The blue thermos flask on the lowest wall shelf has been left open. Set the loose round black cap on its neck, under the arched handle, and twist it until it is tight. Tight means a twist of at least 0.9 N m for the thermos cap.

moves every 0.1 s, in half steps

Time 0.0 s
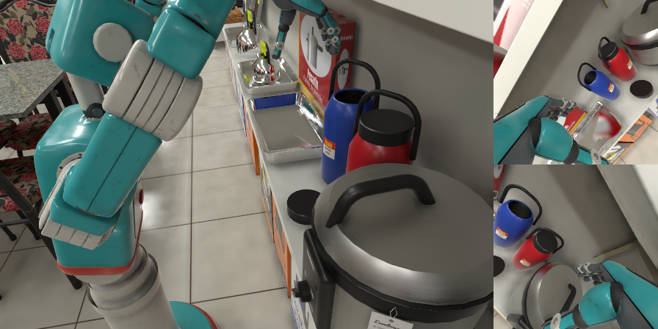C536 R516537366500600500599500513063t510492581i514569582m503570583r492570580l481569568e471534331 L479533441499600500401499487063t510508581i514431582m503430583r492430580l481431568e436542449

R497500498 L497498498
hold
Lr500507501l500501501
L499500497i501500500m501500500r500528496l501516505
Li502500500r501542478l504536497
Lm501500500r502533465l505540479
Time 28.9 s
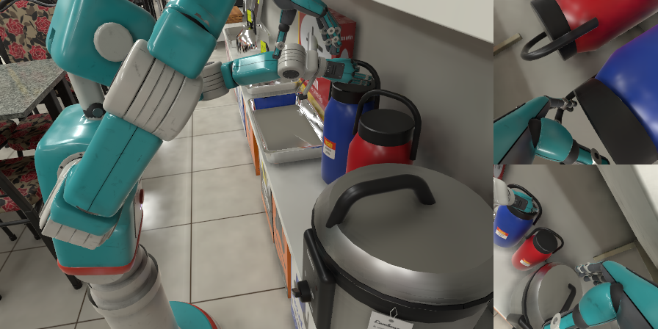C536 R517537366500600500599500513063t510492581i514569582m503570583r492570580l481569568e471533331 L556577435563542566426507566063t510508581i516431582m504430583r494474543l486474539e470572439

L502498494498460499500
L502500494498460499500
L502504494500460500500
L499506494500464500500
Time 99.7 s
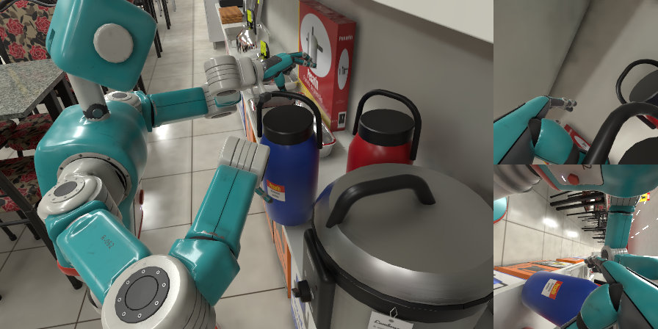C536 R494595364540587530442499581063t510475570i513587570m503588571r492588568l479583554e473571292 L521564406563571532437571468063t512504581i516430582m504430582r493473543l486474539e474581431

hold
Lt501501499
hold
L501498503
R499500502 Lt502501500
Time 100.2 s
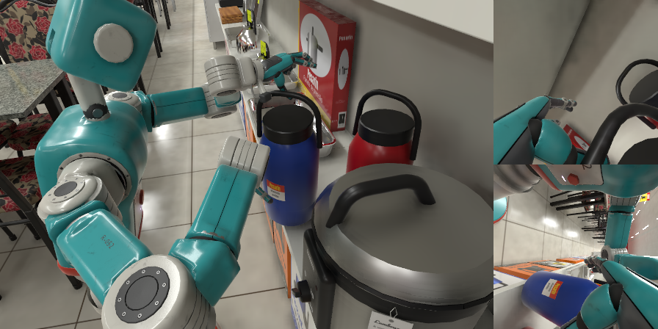C536 R494595364540587530442499581063t510475570i513587570m503588571r492588568l479583554e473571292 L521564406563571531437571468063t512504581i516430582m504430582r493473543l486474539e474581432

hold
hold
Lt499500500
hold
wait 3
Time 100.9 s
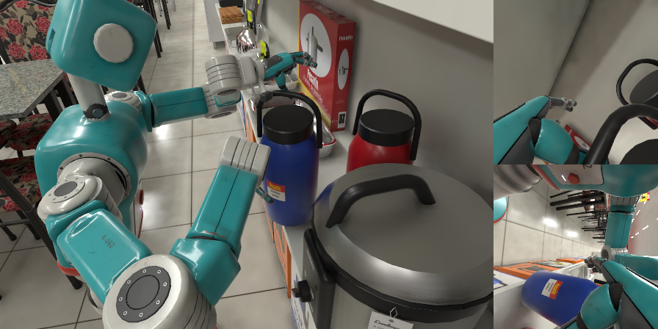C536 R494595364540587530442499581063t510475570i513587570m503588571r492588568l479583554e473571292 L521564407563571531437571468063t512504581i516430582m504430582r493473543l486474539e474581432

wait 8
Lt500501499
hold
hold
Lt500500501
hold
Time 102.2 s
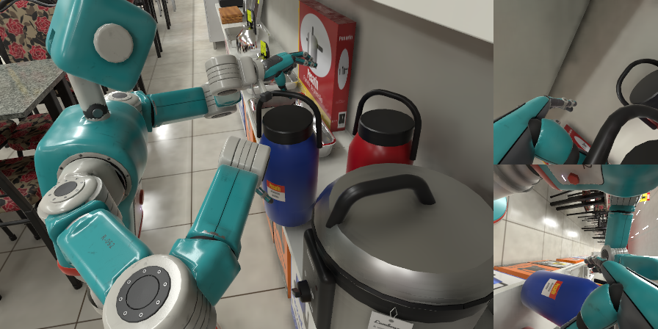C536 R494595364540587530442499581063t510475570i513587570m503588571r492588568l479583554e473571292 L521564407563571531437571468063t511504581i516430582m504430582r493473543l486474539e474581432

Lt501500500
Lt501501499
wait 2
Lt501501500
hold
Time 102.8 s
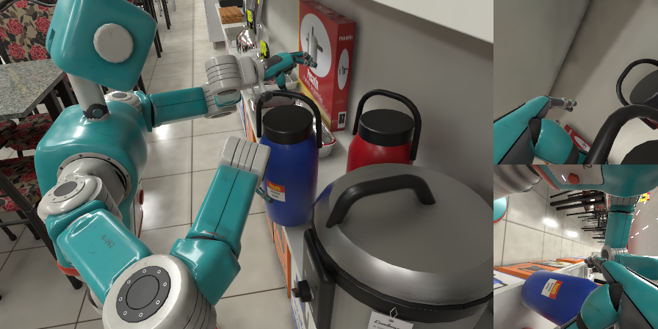C536 R494595364540587530442499581063t510475570i513587570m503588571r492588568l479583554e473571292 L521564407563571531437571468063t511504581i516430582m504430582r493473543l486474539e474581432

Lt502500500
Lt501501500
hold
hold
hold
hold
hold
hold
hold
hold
hold
hold
hold
hold
hold
hold
hold
hold
Lt500501499
hold
Lt500501500
Lt500501500
hold
hold
hold
hold
hold
hold
Lt501501500
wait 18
L498500503
L498500506
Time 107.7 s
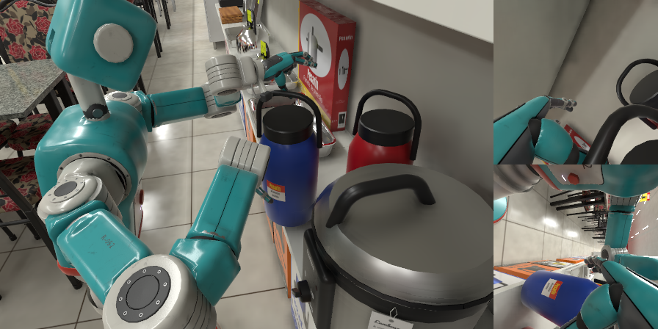C536 R494595364540587530442499581063t510475570i513587570m503588571r492588568l479583554e473571292 L521564407563571532437571468063t511504581i516430582m504430582r493473543l486474539e474582432

L502498511
L505498515
L504498519
L505500522
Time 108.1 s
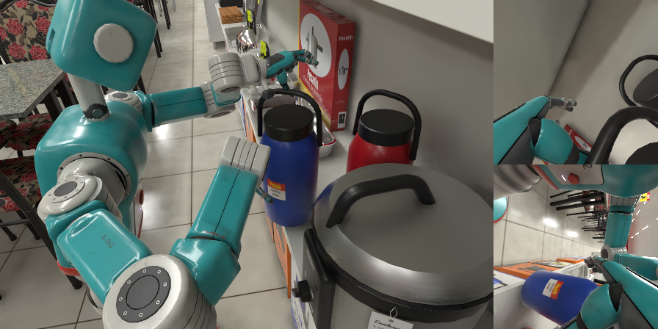C536 R494595364540587530442499581063t510475570i513587570m503588571r492588568l479583554e473571292 L522564410563571531437571468063t511504581i516430582m504430582r493473543l486474539e473582434

L505498522
L504498519
L504498517
L503496514
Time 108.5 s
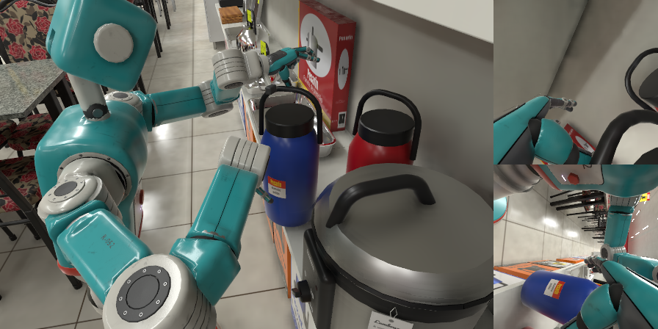C536 R494595364540587530442499581063t510475570i513587570m503588571r492588568l479583554e473571292 L524564414563571531437571468063t512504581i516430582m504430582r493473543l486474539e471583436

L501490513t499502500
L502484511t498503500
L502472508
L498462506t499502500
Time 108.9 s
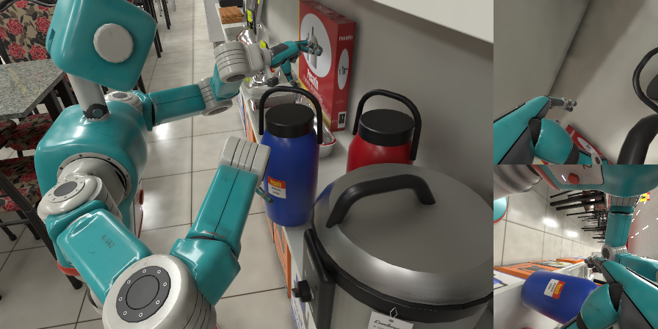C536 R494595364540587530442499581063t510475570i513587570m503588571r492588568l479583554e473571292 L525561416563571531437571468063t510507581i516430582m504430582r493473543l486474539e471581437

L497460501
L496462495501498498500e506472494
L489476483504490493500e510478485
L480490473509480487500
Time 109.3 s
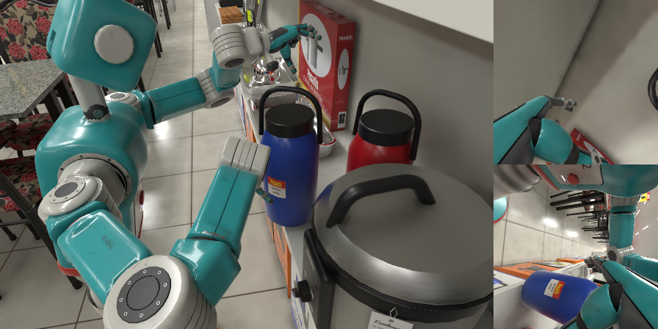C536 R494595364540587530442499581063t510475570i513587570m503588571r492588568l479583554e473571292 L524554415563569534439572467063t510508581i516430582m504430582r493473543l486474539e473575435

L478496464514478483500e518504464
L478498464514476483500e527540436
L479500467511476483500e526556419
L479500467510474485500e517550425
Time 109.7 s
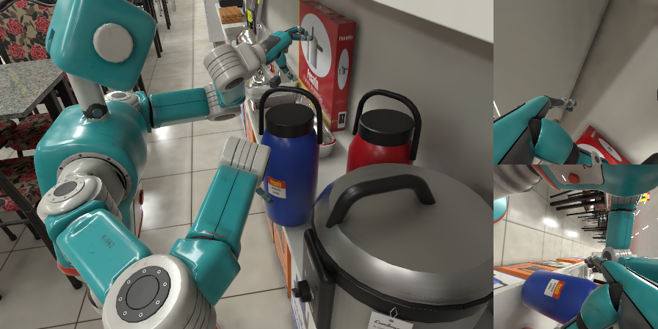C536 R494595364540587530442499581063t510475570i513587570m503588571r492588568l479583554e473571292 L520553408564558551455582465063t510508581i516430582m504430582r493473543l486474539e478581423

R497498501 L477498469513474484500e509534434
L478498471513476484500e505524448
L485498483507484490500e501514469
hold
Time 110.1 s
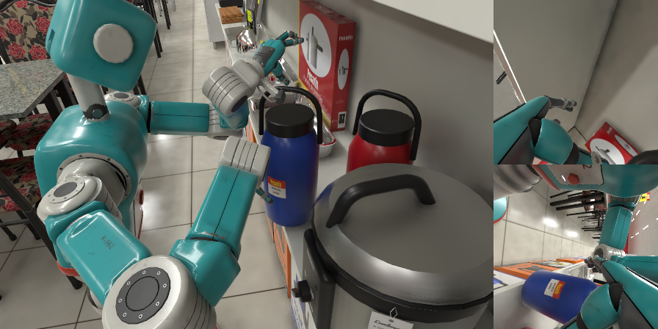C536 R494595364540587530442499581063t510475570i513587570m503588571r492588568l479583554e473571292 L516553402560547565468588465063t510508581i516430582m504430582r493473543l486474539e479586412

L497500501
hold
Lt500493501i500504500m500506500
L496512502t500491501i500505500
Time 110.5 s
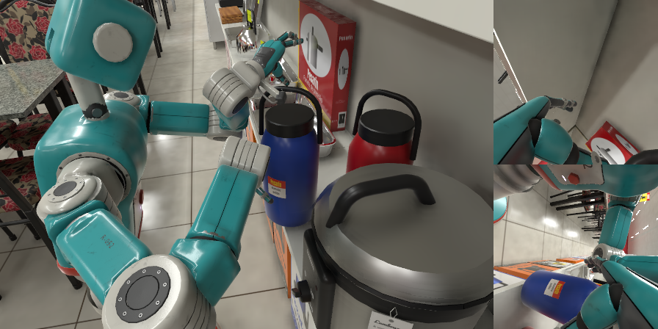C536 R494595364540587530442499581063t510475570i513587570m503588571r492588568l479583554e473571292 L516553402559547565469588465063t510507581i516432582m504431582r493473543l486474539e479586411

L496526502i500506500m500506500e492536495
L495538504t500494500i500506500m500506500e487552491
L497542505t500494500i500507500m500506500e484552495
L497544508t500494500i500506500m500506500
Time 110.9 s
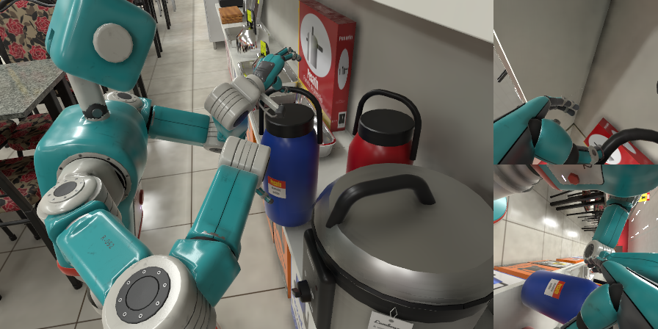C536 R494595364540587530442499581063t510475570i513587570m503588571r492588568l479583554e473571292 L516560403559547565469588465047t510497582i515440582m504440582r493473543l486474539e477595410

L497542512t500493500i500506500m500505500
L498536518t500494500i500506500m500505500
L499526521t500495500i500505500m500505500
L497514515t500496500i500505500m500505500
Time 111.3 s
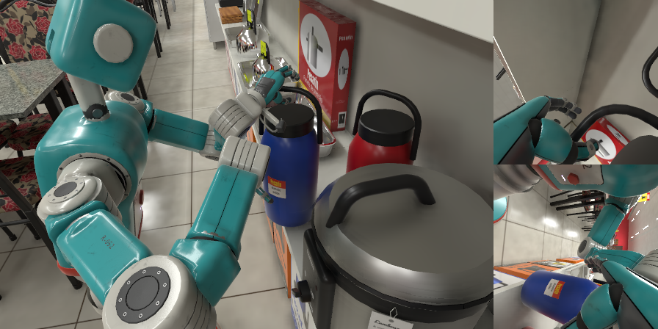C536 R494595364540587530442499581063t510475570i513587570m503588571r492588568l479583554e473571292 L516568406559547565469588465033t510490582i515448582m504446582r493473543l486474539e473601414

Lt500496500i500505500m500505500
Lt500496500i500504500m500504500
Lt500496500i500504500m501504500
Lt500496500i500504500m501504500
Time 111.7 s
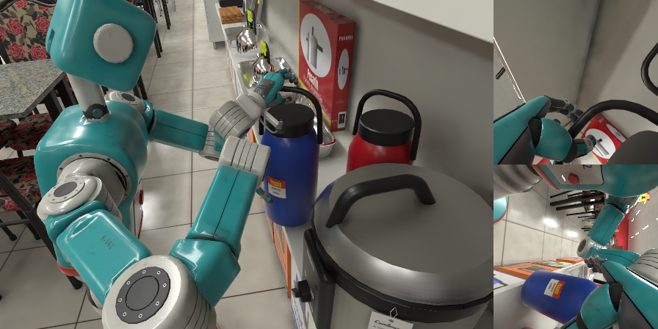C536 R494595364540587530442499581063t510475570i513587570m503588571r492588568l479583554e473571292 L516569406559547565469588465023t510485582i515453582m504451582r493473543l486474539e473602414

Lt500496500i500504500m500504500
Lt500496500i500504500m500504500
Lt500496500i500504500m500504500
Lt500496500i500504500m500504500
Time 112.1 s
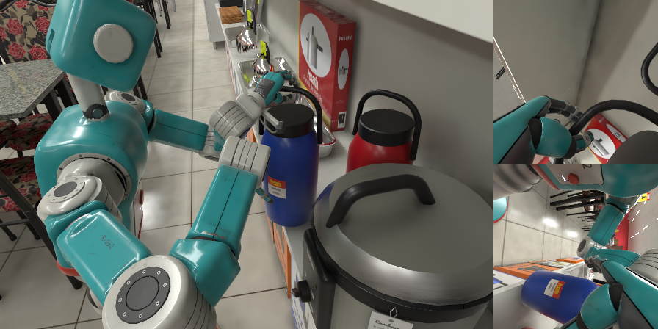C536 R494595364540587530442499581063t510475570i513587570m503588571r492588568l479583554e473571292 L516569406559547565469588465014t510481582i515458583m504456582r493473543l486474539e473602414

Lt500496500i500504500m500504500
Lt500496500i500504500m500504500
Lt500494498i500503499m500502499
Lt502481491i498510496m499508496r500500499l500500499
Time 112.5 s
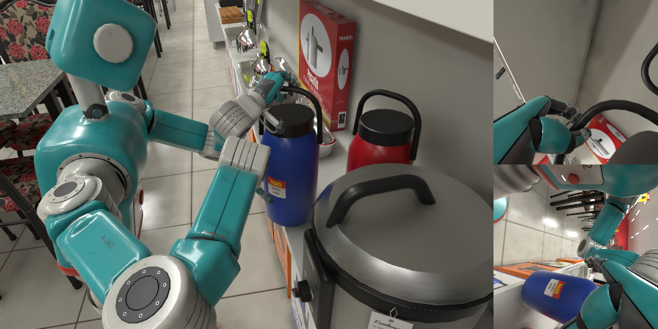C536 R494595364540587530442499581063t510475570i513587570m503588571r492588568l479583554e473571292 L516569406559547565469588465006t510476582i516460583m504461582r493473543l486474539e473602414

Lt502481490i498510495r500500498l501500498
Lt502486493i499508496m500504497
Lt502482490i499510496m500504498r500500498l501500498
Lt503479487i498511495m500504497r500500498
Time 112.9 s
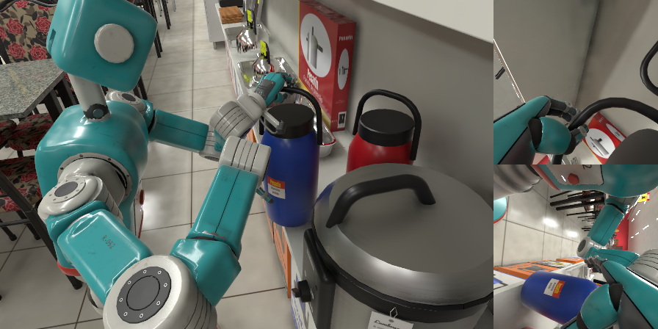C536 R494595364540587530442499581063t510475570i513587570m503588571r492588568l479583554e473571292 L516569406559547565469588465000t511472580i516464581m504466579r493473541l486474537e473602415

Lt503477485m500505497l500500498
L496494502t503477485i498511495m500506497r500500498
L496492502t503479487m499506497
Lt502481489i500509496m499505498r500500498l500500499
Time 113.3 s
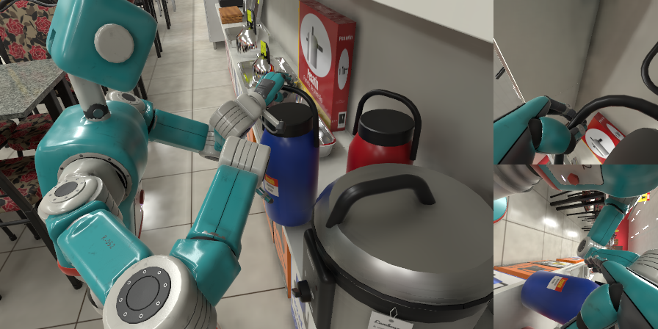C536 R494595364540587530442499581063t510475570i513587570m503588571r492588568l479583554e473571292 L516569407559547565469588465000t511471579i514466581m505468579r494474539l486474535e473602415

Lt501482490i499507497
Lt500484492i499505498m499503499r500499499
Lt500487495i498503499m499501500r500499499l500499499
L496494499t499491497i500502500m499499501
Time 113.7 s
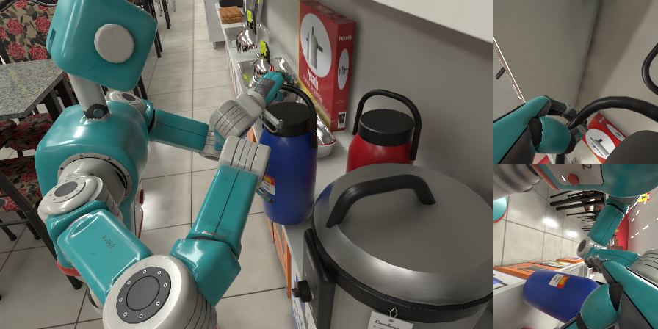C536 R494595364540587530442499581063t510475570i513587570m503588571r492588568l479583554e473571292 L516569407559547565469588465000t511471580i515466581m505468580r494473538l486474534e473602415

L496490499t499493498i500501500m499499501r500499499
L499488504t499495498i500499500m500498501
L501490513500502500500t499496499i500498501m500497501
L505490522500504500500r500500501l500500501
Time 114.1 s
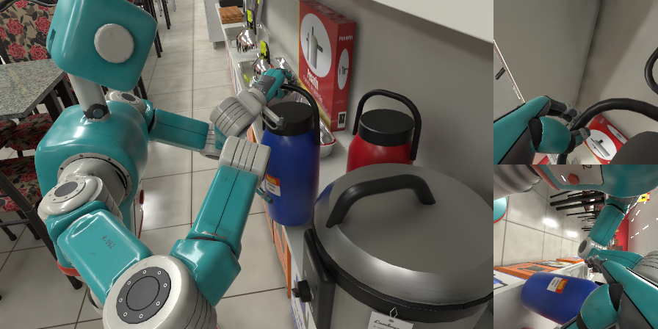C536 R494595364540587530442499581063t510475570i513587570m503588571r492588568l479583554e473571292 L517567407560547565468588465002t509477582i515464582m504466581r494472537l486473534e473601415

L511492531500506500500t501493498i500501500
L516498541500510500500t501496499i500499500m500498501r500501506l501501505
L517498547498510499500t501495499r500501506
L510496533498506499500t501494498l500501504
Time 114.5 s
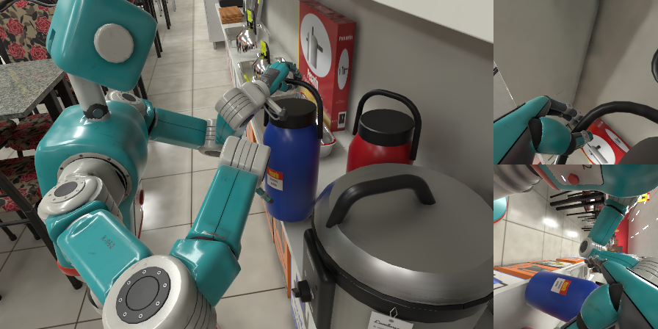C536 R494595364540587530442499581063t510475570i513587570m503588571r492588568l479583554e473571292 L520567415564547561467588467007t510480583i515463582m504463582r494473542l486474538e471602421

Lt501493499m500499501l500500501
L499498502t501492498
Lt501491498
Lt501490497
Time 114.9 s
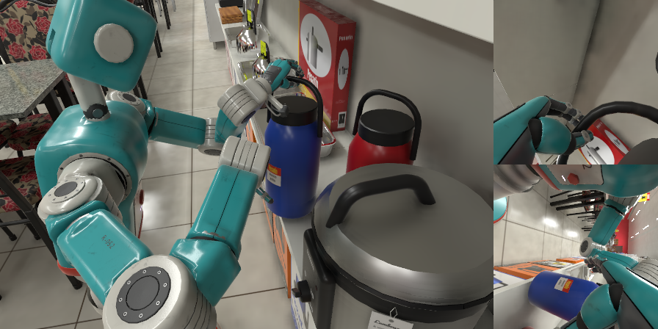C536 R494595364540587530442499581063t510475570i513587570m503588571r492588568l479583554e473571292 L521567417564547560466588467008t510480583i515463583m504462583r494473544l486474539e471602423

Lt501489497
hold
Lt501488497
hold
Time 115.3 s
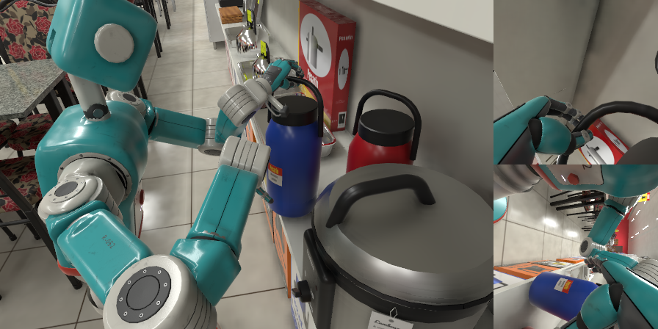C536 R494595364540587530442499581063t510475570i513587570m503588571r492588568l479583554e473571292 L521567417564547561466588467007t510480583i515463583m504462583r494473544l486474539e471602423

Lt501487496
Lt501486496
hold
Lt500494498i500504500m500505499
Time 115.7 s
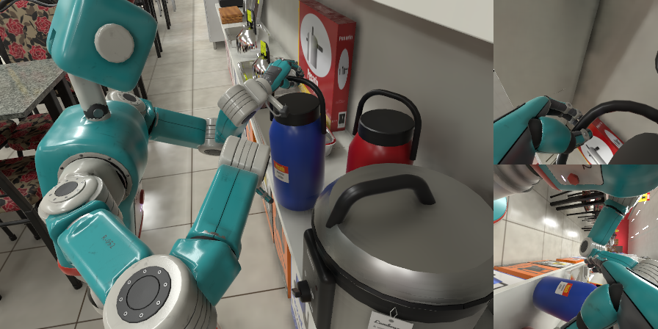C536 R494595364540587530442499581063t510475570i513587570m503588571r492588568l479583554e473571292 L521567417564547561466588467005t510478583i515463583m504462583r494473544l486474539e471602423

Lt500497499m500505500
Lt500497499i500505500m500505500
Lt501485496i499502498m500502498
Lt502473490i498507496m499506495r500500498l500500499
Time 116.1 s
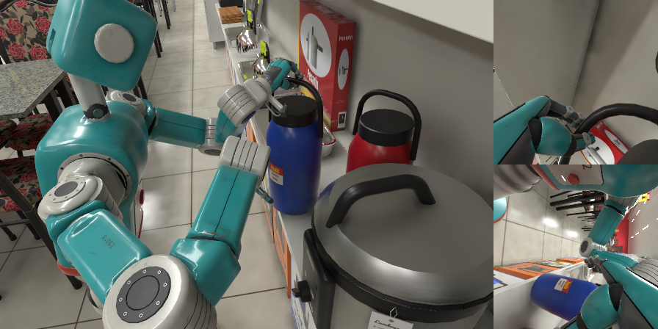C536 R494595364540587530442499581063t510475570i513587570m503588571r492588568l479583554e473571292 L521567417564547561467588467005t510483583i515467582m504468582r494473544l486474539e471602423

L497498501t505463480i497511493m499510492l500500498
Lt505464477i497512492m499510492
Lt504471481i497514491m500509493r500500498
Lt504474483l500500498
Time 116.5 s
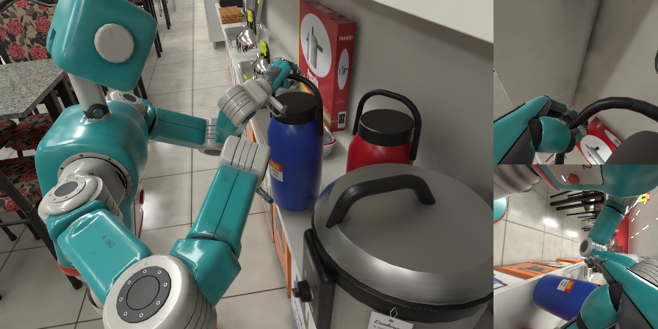C536 R494595364540587530442499581063t510475570i513587570m503588571r492588568l479583554e473571292 L521567417564547560467588467000t510472580i515468581m504471579r494473541l486474537e471602423

L498494503t504475484m499508495r500500498
L500490512500502500500i496515491r500500498
L504490519500504500500m499507495l500500498
L508490529500506500500t504474483i496515490r500500498
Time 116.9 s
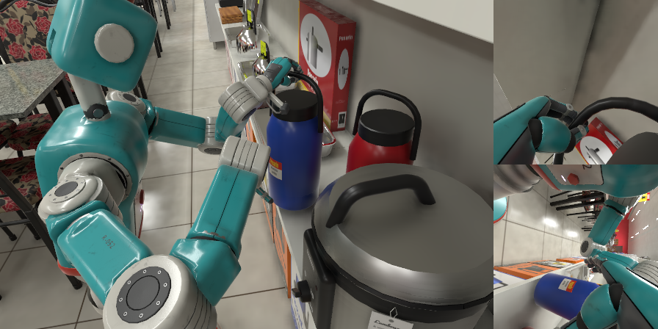C536 R494595364540587530442499581063t510475570i513587570m503588571r492588568l479583554e473571292 L522566419565547560466588467000t511472581i515468581m504472579r494473539l486474535e470602424

L514492538500508500500
L519490544500510500500
L530492546500512500500
L537494546500512500500
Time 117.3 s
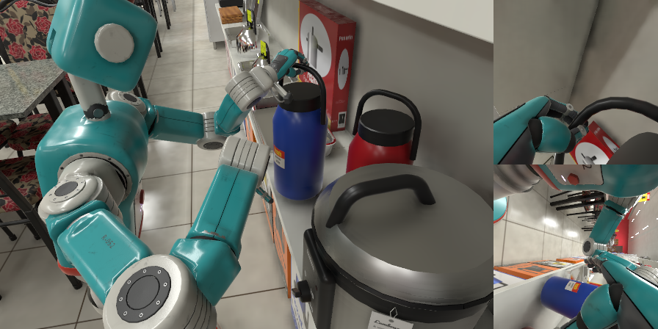C536 R494595364540587530442499581063t510475570i513587570m503588571r492588568l479583554e473571292 L527565428569547555464588470000t510472581i515469580m504472579r494473538l486474534e468601430

L544496543500512500500
L550496537498512499500
L555496529500510500500
L558496521500510500500
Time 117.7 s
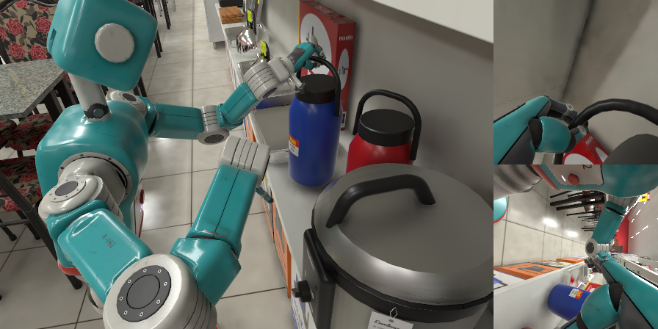C536 R494595364540587530442499581063t510475570i513587570m503588571r492588568l479583554e473571292 L539565436573547549461588473000t510472581i515469580m504472579r494473538l486474534e468599433

L556496513500508500500
L553496506500506500500
L549496501
L542496498500502500500
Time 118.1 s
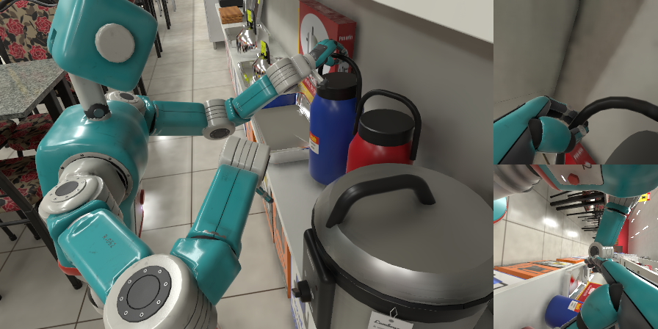C536 R494595364540587530442499581063t510475570i513587570m503588571r492588568l479583554e473571292 L551566439575547545460588474000t510472581i515469580m504472579r494473538l486474534e472593429

L531496496t503474484i496515490m499506496r499499499l500499500
L519496496
L509498497
L501502498m499507494r500499500
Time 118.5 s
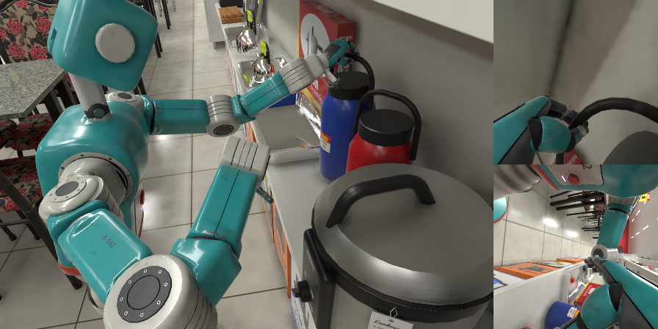C536 R494595364540587530442499581063t510475570i513587570m503588571r492588568l479583554e473571292 L557566438576547545460588474000t510472581i515469580m504472579r493472537l486473534e475590426

L497504498
L494506498
L494504498
hold
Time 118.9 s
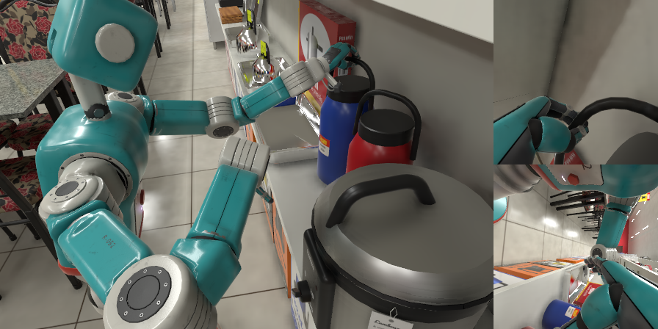C536 R494595364540587530442499581063t510475570i513587570m503588571r492588568l479583554e473571292 L557568438576547545460588474000t510472581i515469580m503472579r493472537l486473534e475591426

L496498499
hold
hold
hold
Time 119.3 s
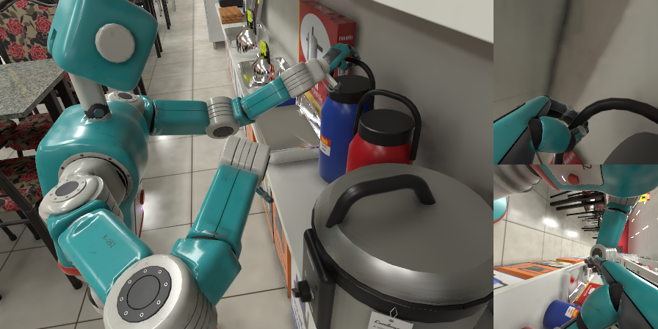C536 R494595364540587530442499581063t510475570i513587570m503588571r492588568l479583554e473571292 L557568438576547545460588474000t510472581i515469580m503472579r493472537l486473534e475591425

hold
Lm499508494
L492496497
hold
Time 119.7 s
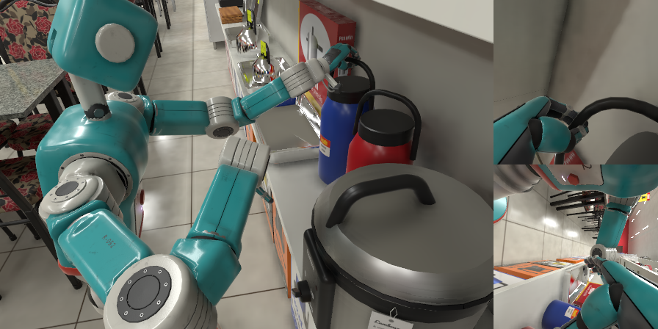C536 R494595364540587530442499581063t510475570i513587570m503588571r492588568l479583554e473571292 L557568438576547545460588474000t510472581i515469580m503472579r493472537l486473534e475591426

L494496498
hold
hold
L496500499t502480490i497512493m499506495
